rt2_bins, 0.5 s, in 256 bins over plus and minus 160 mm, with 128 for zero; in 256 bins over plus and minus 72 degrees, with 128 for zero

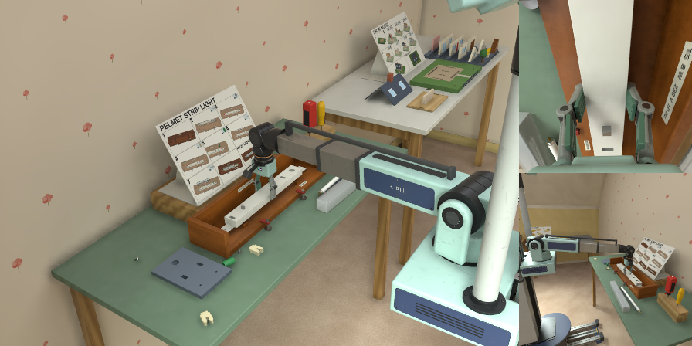R 781 -151 56, 0 0 -100, 100 0 0, 49. Base. Camera -223 1178 1107, 53 -68 -50, -81 -59 -5

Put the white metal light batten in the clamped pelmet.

0 128 128 117 128 128 128 150 128 128 128
